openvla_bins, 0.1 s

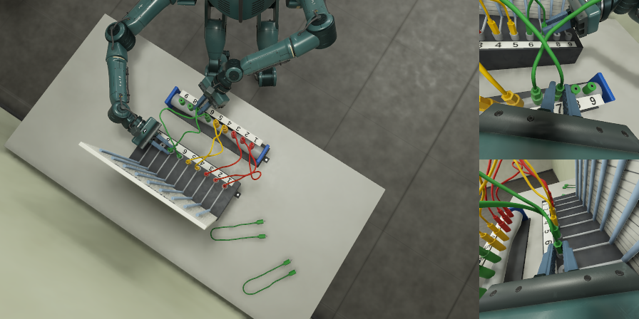R -262 -39 1085, 72 58 37, -59 80 -12, 15. L -153 -187 1103, -65 54 54, -58 -81 11, 15. Base. Camera 1187, 0 -13 -99

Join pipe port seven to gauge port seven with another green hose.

128 129 129 129 127 128 0 128 128 129 128 128 128 0 128 128 128
